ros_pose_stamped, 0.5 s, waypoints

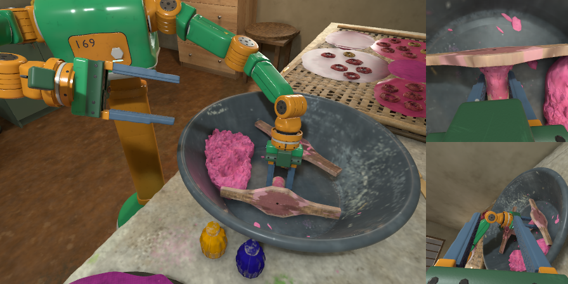R 457 148 335, 13 96 -24, 40 -27 -88, 54. L 446 382 23, 29 -12 -95, -44 -90 -2, 33. Camera 825 144 537, -76 15 -63, 21 98 -2
right_pose: {position: {x: 0.4569, y: 0.1481, z: 0.3347}, orientation: {x: -0.777, y: -0.124, z: -0.176, w: 0.592}}
right_gripper: {position: 0.0543}
left_pose: {position: {x: 0.4458, y: 0.3816, z: 0.0231}, orientation: {x: 0.962, y: -0.223, z: 0.155, w: 0.026}}
left_gripper: {position: 0.0327}

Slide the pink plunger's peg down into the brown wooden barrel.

right_pose: {position: {x: 0.4565, y: 0.1479, z: 0.3349}, orientation: {x: -0.777, y: -0.124, z: -0.176, w: 0.592}}
left_pose: {position: {x: 0.4683, y: 0.3486, z: 0.2130}, orientation: {x: 0.952, y: -0.175, z: 0.238, w: 0.077}}
left_gripper: {position: 0.0000}
